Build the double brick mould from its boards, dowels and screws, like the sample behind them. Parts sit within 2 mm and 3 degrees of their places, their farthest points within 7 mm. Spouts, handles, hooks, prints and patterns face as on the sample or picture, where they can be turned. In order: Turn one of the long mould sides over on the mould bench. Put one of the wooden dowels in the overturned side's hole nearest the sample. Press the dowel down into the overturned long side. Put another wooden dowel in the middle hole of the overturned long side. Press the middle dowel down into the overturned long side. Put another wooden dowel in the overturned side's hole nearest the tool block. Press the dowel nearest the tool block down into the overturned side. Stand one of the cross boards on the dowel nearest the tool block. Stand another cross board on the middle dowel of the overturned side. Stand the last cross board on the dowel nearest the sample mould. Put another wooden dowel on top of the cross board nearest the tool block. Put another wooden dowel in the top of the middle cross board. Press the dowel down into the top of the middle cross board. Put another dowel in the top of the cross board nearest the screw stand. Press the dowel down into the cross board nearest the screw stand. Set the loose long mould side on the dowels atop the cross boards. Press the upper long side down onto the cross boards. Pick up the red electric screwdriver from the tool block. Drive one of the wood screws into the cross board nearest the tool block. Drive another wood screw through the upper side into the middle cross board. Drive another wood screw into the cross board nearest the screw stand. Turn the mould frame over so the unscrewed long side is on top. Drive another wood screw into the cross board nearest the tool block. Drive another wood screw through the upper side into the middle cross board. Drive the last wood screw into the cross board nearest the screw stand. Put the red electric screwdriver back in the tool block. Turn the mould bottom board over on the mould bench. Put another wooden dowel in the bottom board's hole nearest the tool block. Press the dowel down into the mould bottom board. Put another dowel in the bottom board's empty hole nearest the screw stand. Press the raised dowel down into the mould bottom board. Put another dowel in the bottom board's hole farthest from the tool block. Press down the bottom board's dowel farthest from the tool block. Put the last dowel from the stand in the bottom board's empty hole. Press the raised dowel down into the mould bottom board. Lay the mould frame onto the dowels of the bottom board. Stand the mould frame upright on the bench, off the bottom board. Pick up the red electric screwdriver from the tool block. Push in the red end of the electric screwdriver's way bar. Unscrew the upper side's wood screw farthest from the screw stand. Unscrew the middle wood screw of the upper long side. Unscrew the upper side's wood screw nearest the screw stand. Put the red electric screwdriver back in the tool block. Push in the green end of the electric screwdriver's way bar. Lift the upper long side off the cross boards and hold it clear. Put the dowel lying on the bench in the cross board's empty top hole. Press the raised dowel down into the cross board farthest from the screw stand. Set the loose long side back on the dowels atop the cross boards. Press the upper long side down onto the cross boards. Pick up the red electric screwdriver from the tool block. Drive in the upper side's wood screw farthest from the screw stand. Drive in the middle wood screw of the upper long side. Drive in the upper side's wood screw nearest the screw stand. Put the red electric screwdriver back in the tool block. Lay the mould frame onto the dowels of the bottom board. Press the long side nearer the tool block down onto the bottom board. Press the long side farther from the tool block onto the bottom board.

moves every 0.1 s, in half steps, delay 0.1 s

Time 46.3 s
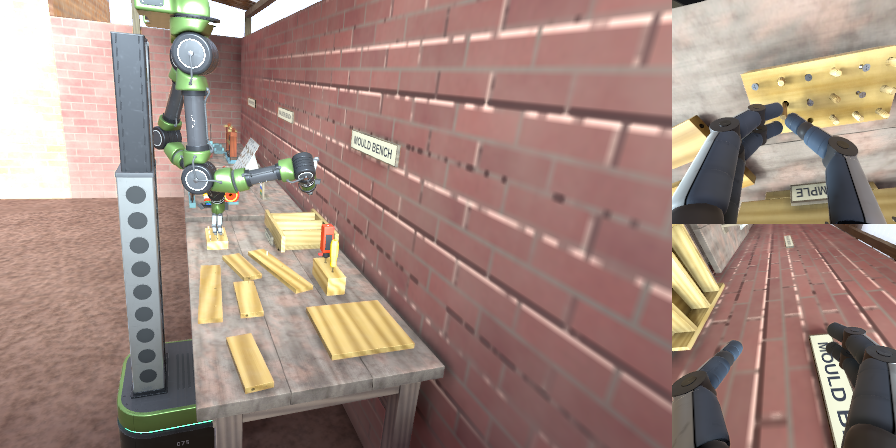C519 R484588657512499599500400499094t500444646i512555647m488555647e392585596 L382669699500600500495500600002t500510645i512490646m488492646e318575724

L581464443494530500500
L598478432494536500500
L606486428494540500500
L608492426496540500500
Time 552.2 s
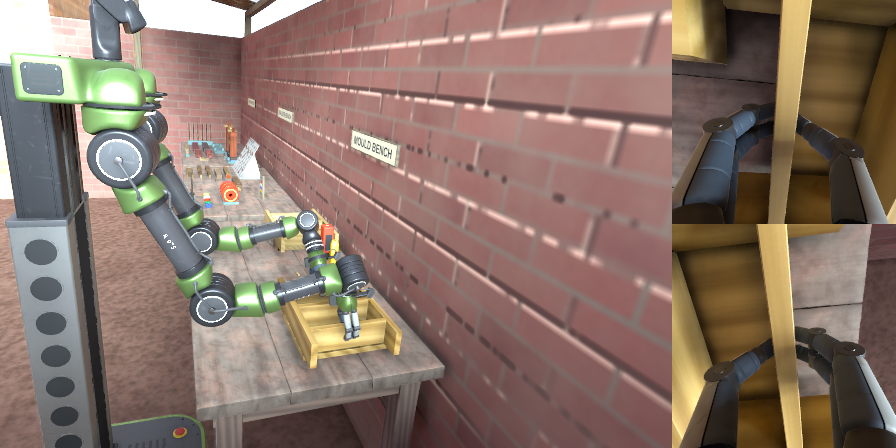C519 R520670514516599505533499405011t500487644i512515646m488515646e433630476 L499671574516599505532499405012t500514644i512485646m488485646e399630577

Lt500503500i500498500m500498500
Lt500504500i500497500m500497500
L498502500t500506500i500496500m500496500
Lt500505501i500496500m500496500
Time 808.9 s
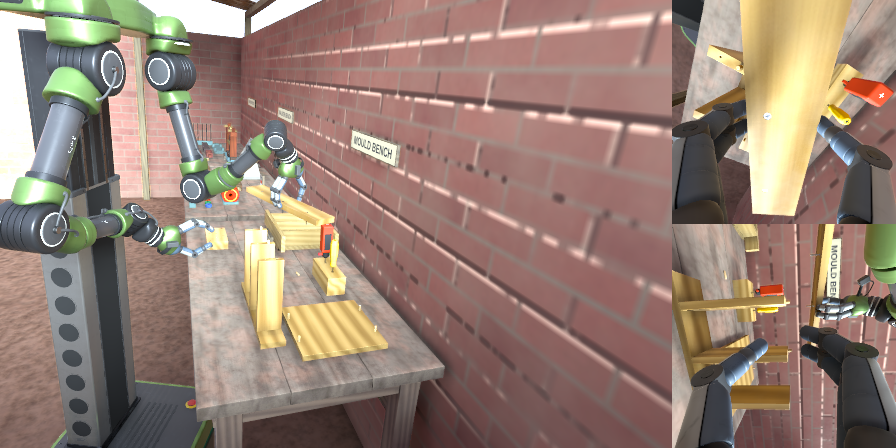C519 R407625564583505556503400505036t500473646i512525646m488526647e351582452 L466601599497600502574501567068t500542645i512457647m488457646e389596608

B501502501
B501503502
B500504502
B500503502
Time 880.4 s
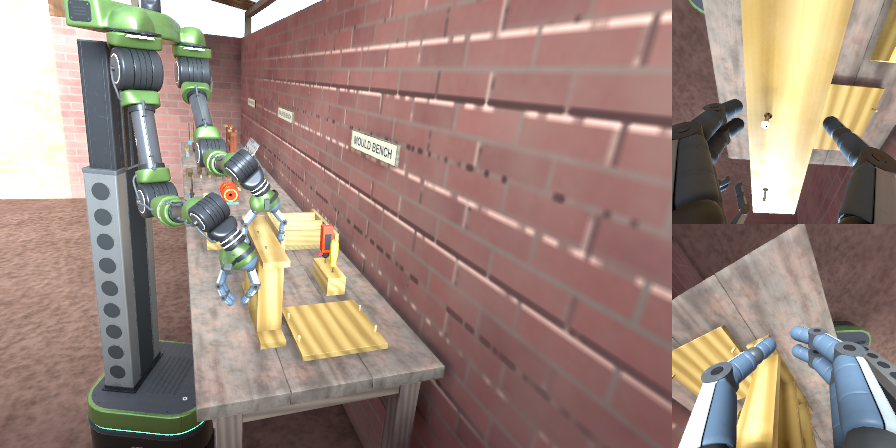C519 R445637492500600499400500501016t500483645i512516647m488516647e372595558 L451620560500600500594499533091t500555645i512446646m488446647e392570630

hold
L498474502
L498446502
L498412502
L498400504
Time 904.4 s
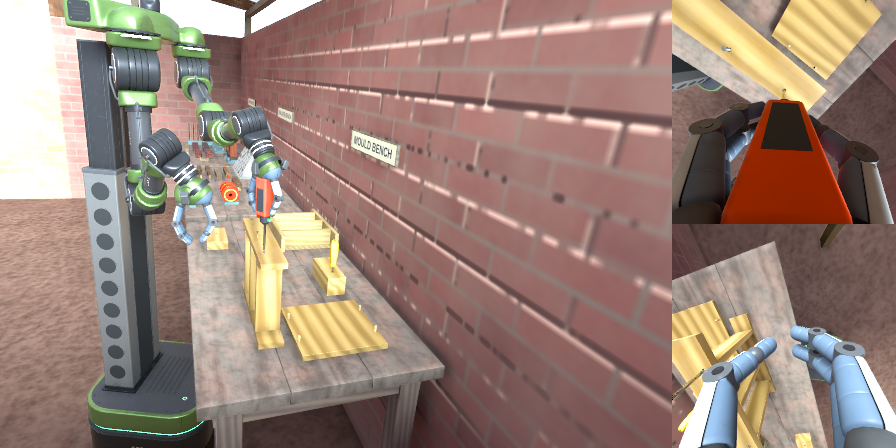C519 R416603505506599489401504486016t500483646i512516647m488516647e359599568 L456588530501600502576501435035t500527645i512474646m488475646e401545615

hold
L496530504
hold
L496530504
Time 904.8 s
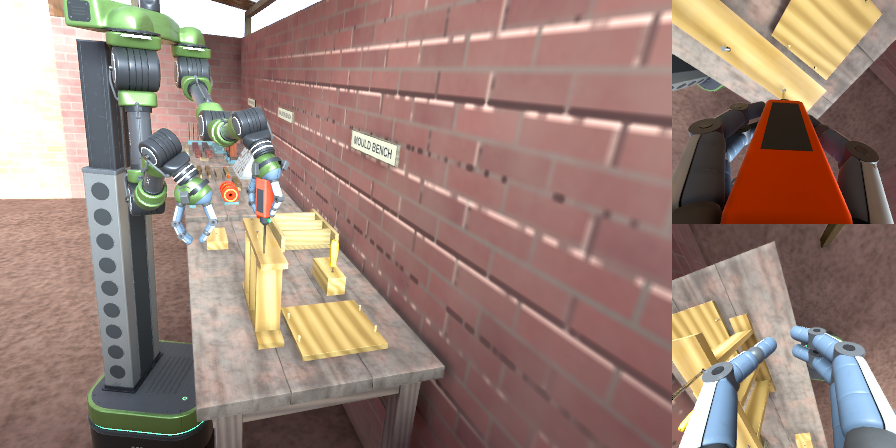C519 R416603505506599489401504486016t500483646i512516647m488516647e359599568 L456588530501600502576501435035t500527645i512474646m488475646e401545615

L496530504
L496532504
hold
L498532504
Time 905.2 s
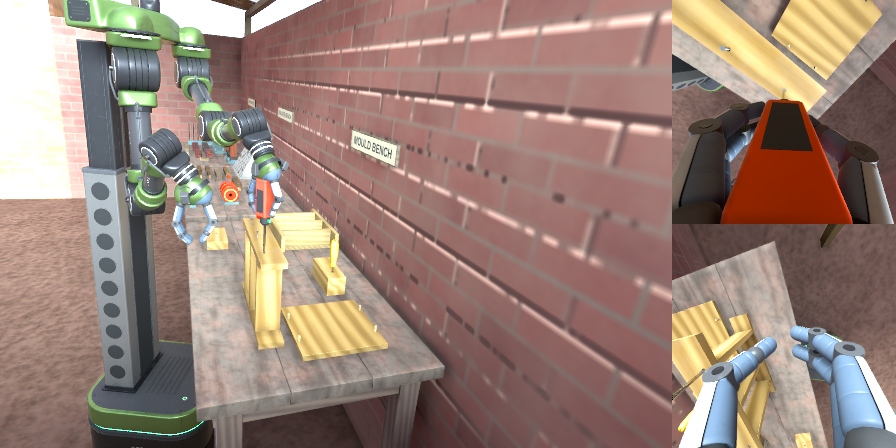C519 R416603505506599489401504486016t500483646i512516647m488516647e359599568 L456589530501600502576501435035t500527645i512474646m488475646e401545615

L498532504
L498532504
L496532504
L496534504
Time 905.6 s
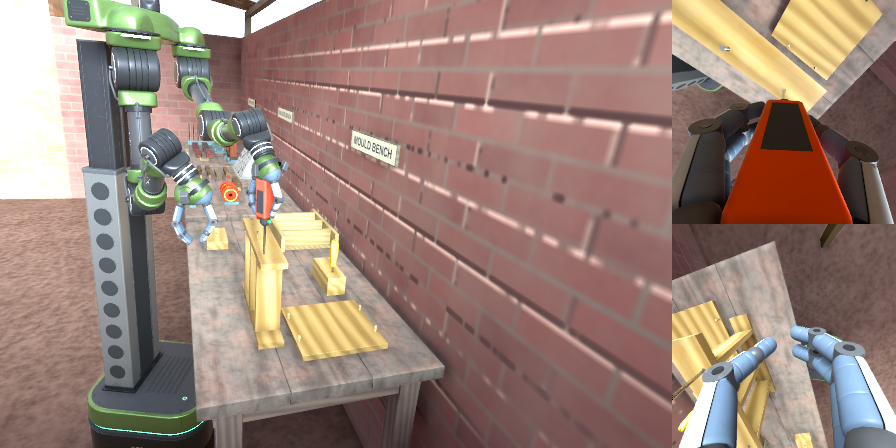C519 R416603505506599489401504486016t500483646i512516647m488516647e359599568 L456589529501600502576501435035t500526645i512474646m488475646e401545615

hold
L496534506
hold
L498534504
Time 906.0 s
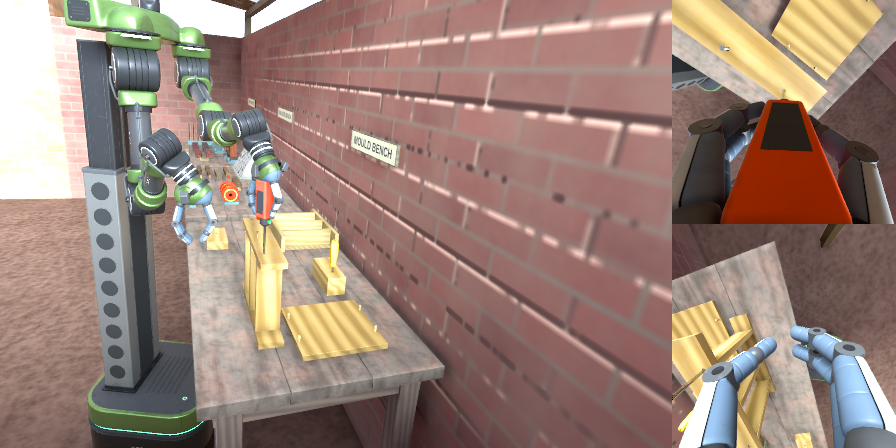C519 R416603505506599489401504486016t500483646i512516647m488516647e359599568 L456589530501600502576500435035t500526644i512474646m488475646e401545614

L498536504
hold
L496536506
hold
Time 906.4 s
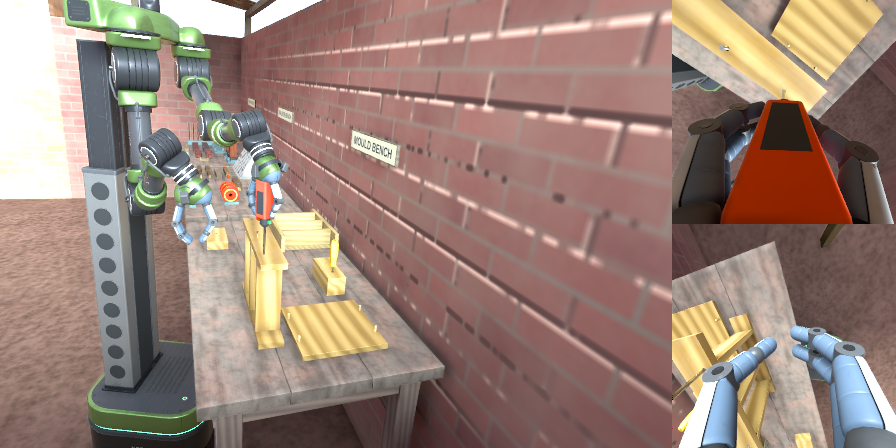C519 R416603505506599489401504486016t500483646i512516647m488516647e359599568 L456590529501600502576500435035t500526644i512474646m488475646e401545614

L496536506
hold
hold
L498526504
L498514504
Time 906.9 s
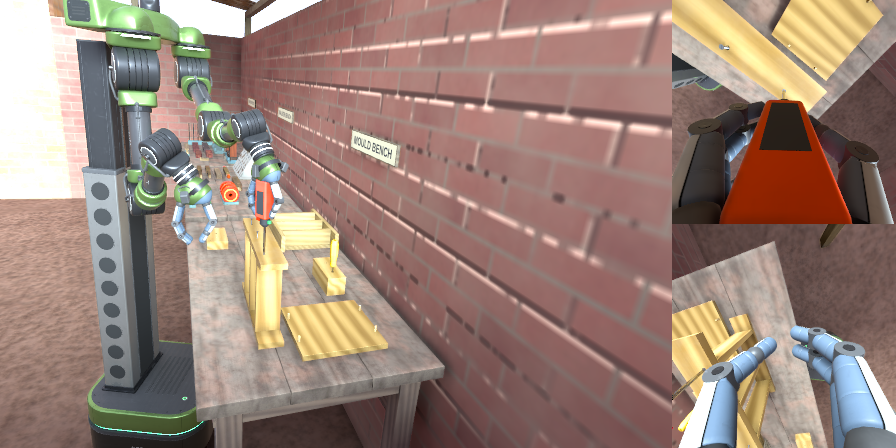C519 R416603505506599489401504486016t500483646i512516647m488516647e359599568 L456590530501600501577500436035t500526644i512473646m488475646e401545615

L498496504
L496476504
L496450506
L496428506t500466484i500526491m500527490
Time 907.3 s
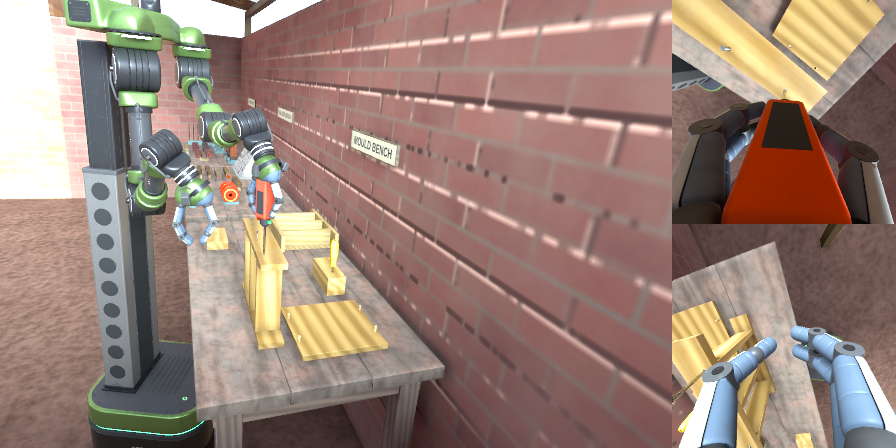C519 R416603504506599489401504486016t500483646i512516647m488516647e359599568 L456587529500600502576501435036t500527645i512474646m488475646e401546615

L494438506
L494464504
hold
hold
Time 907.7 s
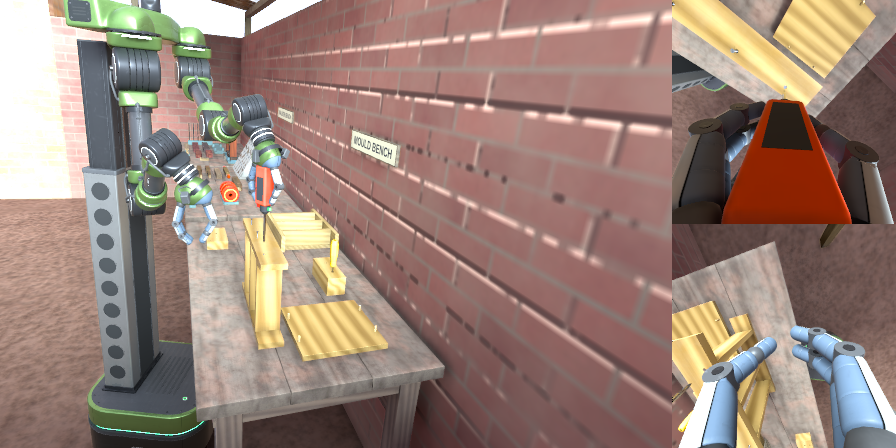C519 R416603505506599489401504486016t500483646i512516647m488516647e359599569 L456580530500600502575501434036t500527645i512474646m488475646e401544614

hold
hold
hold
L496496506
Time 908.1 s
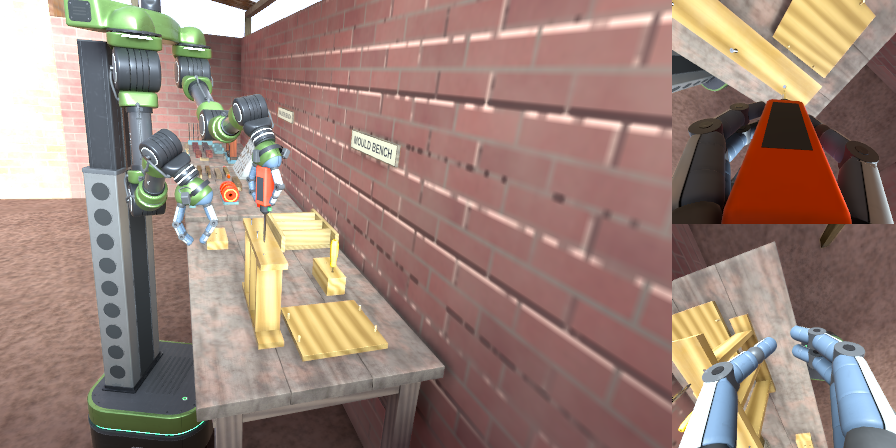C519 R416603504506599489401504486016t500483646i512516647m488516647e359599569 L456580530500600502575501434036t500527645i512474646m488475646e401544614

hold
hold
hold
L491474523500492500500
L483454545500484500500
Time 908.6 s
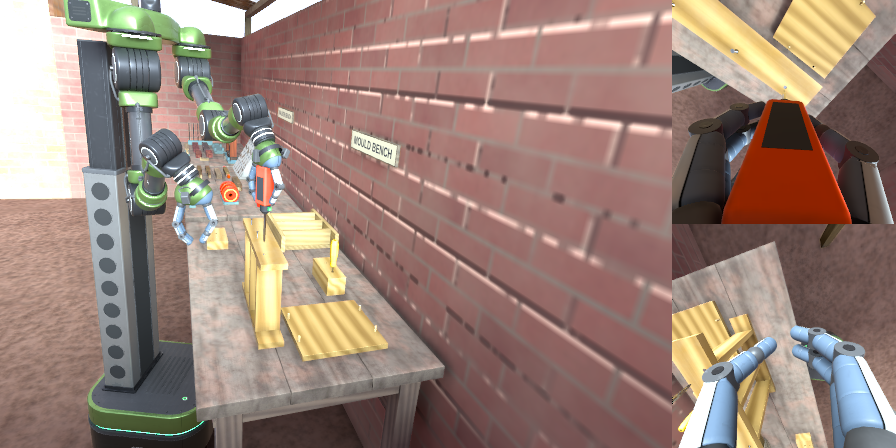C519 R416603505506599489401504486016t500483646i512516647m488516647e359599569 L456580530500600502575501434036t500527645i512474646m488475646e401545614

L474454574500474500500
L467470594500468500500
L464484606500464500500
L464488606500464500500
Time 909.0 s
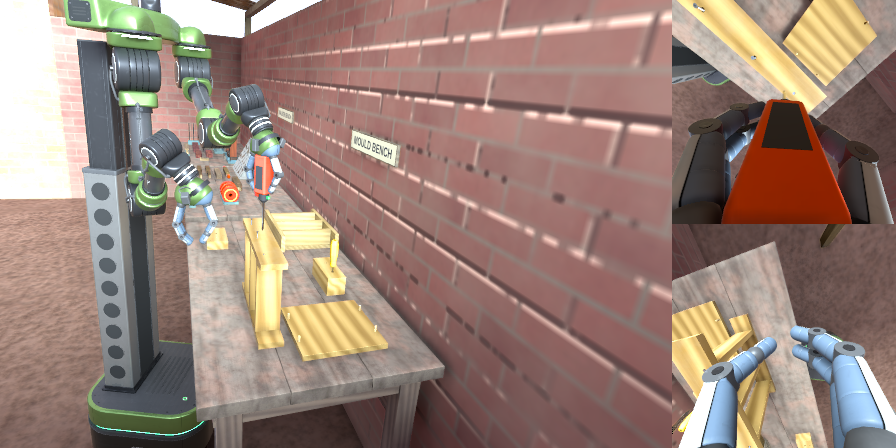C519 R416603505506599489401504486016t500483646i512516647m488516647e359599569 L453574540500600501583501444036t500527645i512474646m488475646e399553618

L466494598500466500500
L471500584500470502500
L479518559502478502500
L488530533
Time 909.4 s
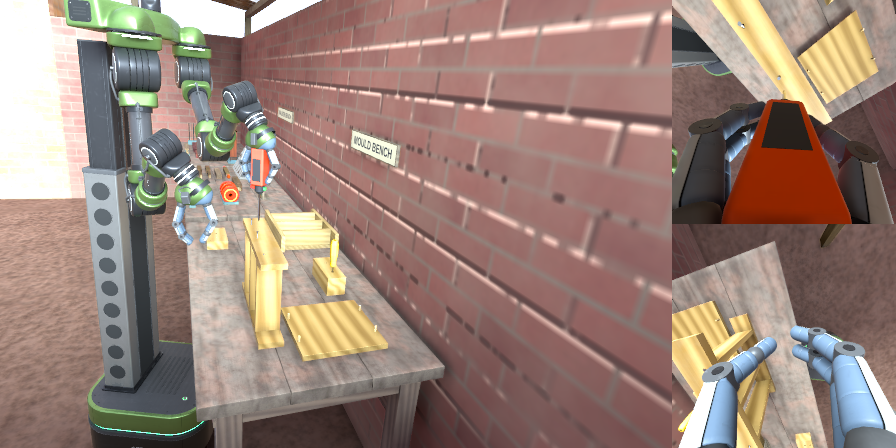C519 R416603505506599489401504486016t500483646i512516647m488516647e359599569 L447573557500600500593500462036t500527645i512474646m488474646e395565626

L493528514502494500500
hold
hold
hold
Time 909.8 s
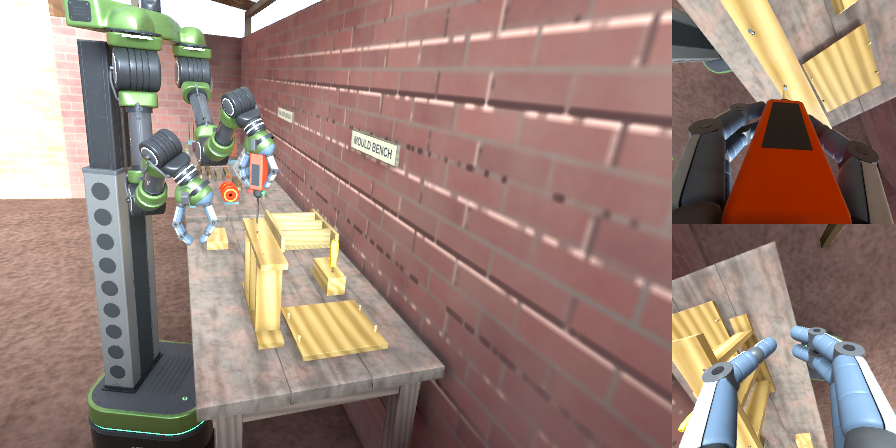C519 R416603505506599489401504486016t500483646i512516647m488516647e359599568 L446578560499600501595501468036t500527645i512474646m488474646e394569629

hold
L498506502
L500514500500500498500
L500518500
L498514502
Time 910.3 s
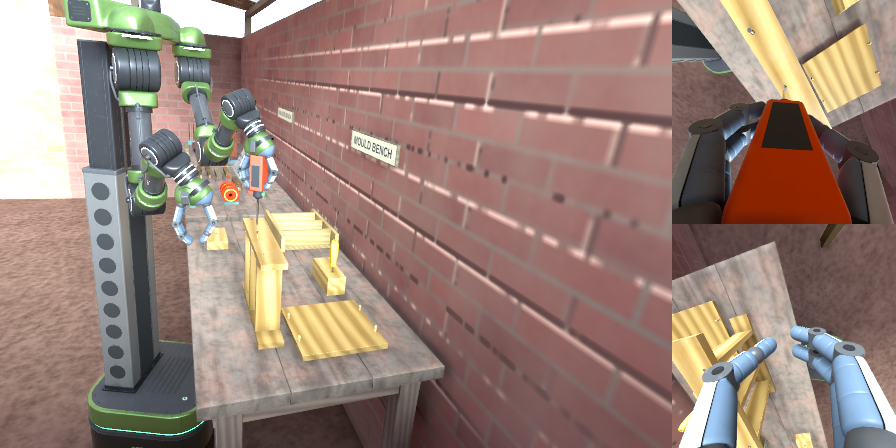C519 R416603505506599489401504486016t500483646i512516647m488516647e359599569 L446579560500600501595501468036t500527645i512474646m488474646e393569629

L498510502
L498508502
L498506502
L498506504
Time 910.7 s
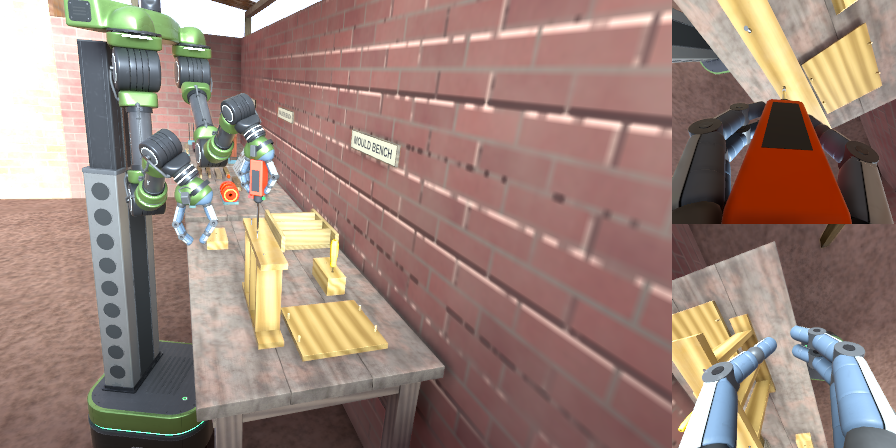C519 R416603505506599489401504486016t500483646i512516647m488516647e359599569 L446582560500600501595500468036t500527645i512474646m488474646e393570630

L496504504
L496506504
L496508502
L498510502
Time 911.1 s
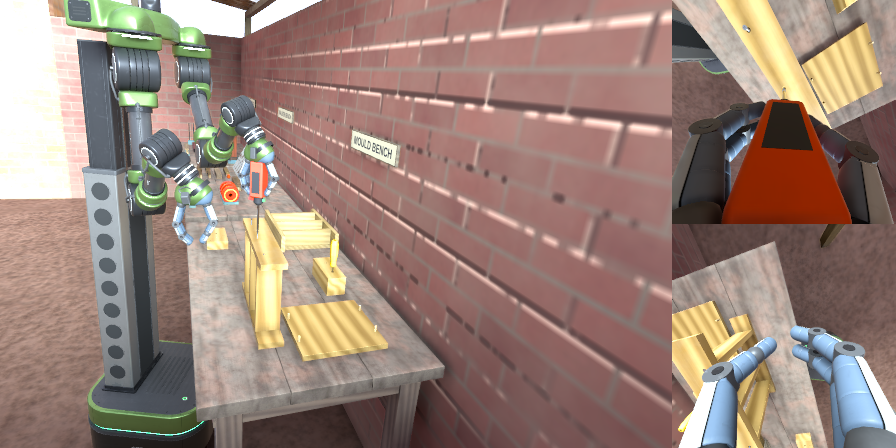C519 R416603505506599489401504486016t500483646i512516647m488516647e359599569 L446583560500600501595500468036t500527645i512474646m488474646e392571630

L498510502
hold
L498510504
hold
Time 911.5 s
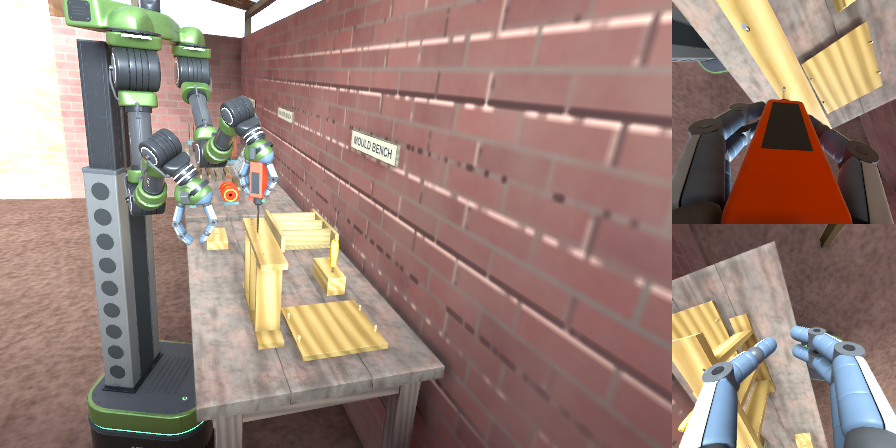C519 R416603505506599489401504486016t500483646i512516647m488516647e359599569 L446584560501600501595500468036t500527645i512474646m488475646e392571630

hold
hold
L496502504
L498500502
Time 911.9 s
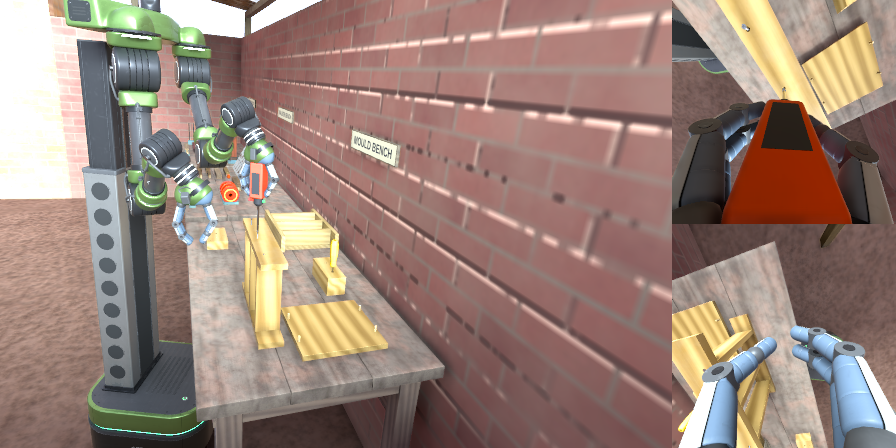C519 R416603505506599489401504486016t500483646i512516647m488516647e359599569 L446584560500600501595500468036t500527645i512474646m488474646e392571631

L498498502
L498500502
L496504504
L496508504
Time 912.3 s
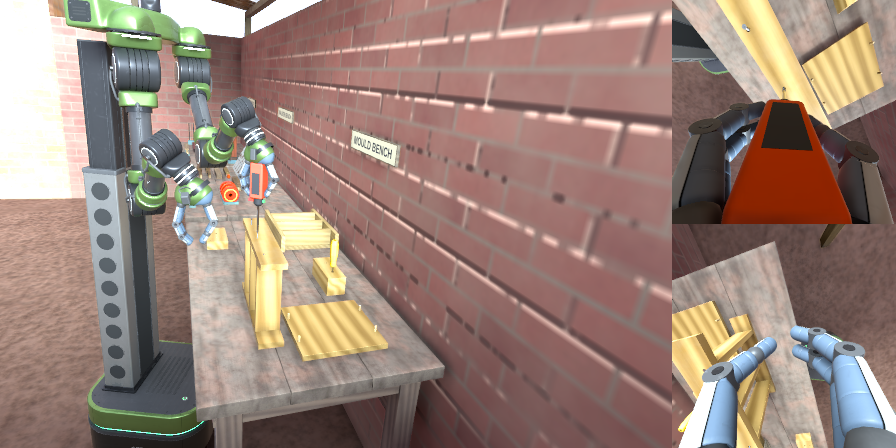C519 R416603505506599489401504486016t500483646i512516647m488516647e359599568 L446584560500600501595500468036t500527645i512474646m488474646e392571630

L496514504
L498520502
L498522502
hold
